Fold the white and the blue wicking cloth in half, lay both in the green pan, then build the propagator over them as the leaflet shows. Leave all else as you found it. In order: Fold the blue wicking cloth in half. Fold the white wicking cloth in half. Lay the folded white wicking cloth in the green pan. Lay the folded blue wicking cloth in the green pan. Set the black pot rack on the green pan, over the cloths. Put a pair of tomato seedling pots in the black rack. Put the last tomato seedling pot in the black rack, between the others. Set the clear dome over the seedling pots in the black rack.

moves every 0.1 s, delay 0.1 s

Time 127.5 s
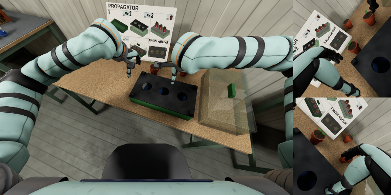C561 R528581322500600500527500596077t513495604i518584606m503584605e595538295 L483581331500600499457499410075t513505605i518417605m503416605e403560295 E500550

B528516500
B514508500
hold
hold
hold
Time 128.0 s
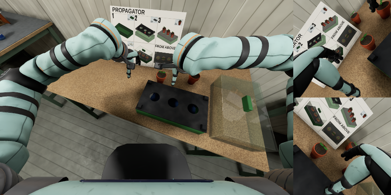C561 R528580321500600500527500596077t513495604i518584606m503584605e597537293 L483580330500600500457500410075t513505605i518417605m503416605e405559293 E500550

hold
hold
hold
hold
hold
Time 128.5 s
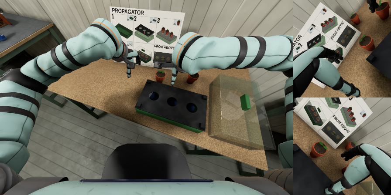C561 R528581322500600500526500596077t513495604i518584606m503584605e596538294 L483581331500600500457500410075t513505605i518417605m503416605e404560293 E500550

hold
R501499501 L501499499
R506501511500498500500 L506501502500502500500
R512502522500496500500 L512502505500504500500
R518504533500494500500 L518504508500506500500
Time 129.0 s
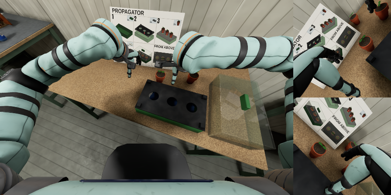C561 R530581326500600500524500597077t513495604i518584606m503584605e599542293 L485581332500600500456500410075t513505605i518417605m503416605e407561295 E500550

R523505541501492500500 L522505509500507500500
R526506544501492500500 L523506509501507500500
R526506544501492500500 L522506509501507499500
R524506544501492500500 L522506509500508499500
R523505544501492500500 L522506509500508500500
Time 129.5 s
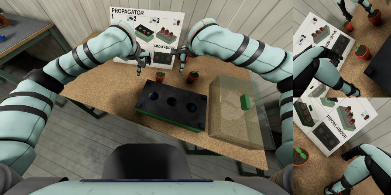C561 R543585352500600499509501600077t513495604i518584606m503584605e604553288 L498585338500600499442499418075t513505605i518417605m503416605e417565298 E500550

R524505544501492500500 L522506510501507500500
R524506544502492500500 L522506509501507499500
R524506544502492500500 L522505509501507499500
R524505544501492500500 L522505509500508500500
R523506543501492500500 L521507509500508500500
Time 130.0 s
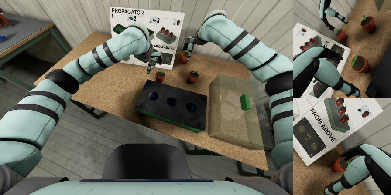C561 R556589374500600499495501600077t513495604i518584606m503584605e598557292 L509589344500600500433500426075t513505605i518417605m503416605e429567300 E500550

R520508541501492500500 L520509509501506499500
R514515530502494500500 L515515506501504499500
R508522518502497500500 L508522503501503500500
R504523508 L503523500
R500519501 L500520499
